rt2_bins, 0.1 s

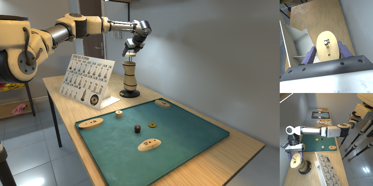R 843 392 288, -2 71 -71, 100 3 0, 70. Base. Camera 280 -532 447, 54 76 -37, 82 -57 2

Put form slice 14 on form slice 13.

0 128 128 120 128 128 128 101 128 128 128
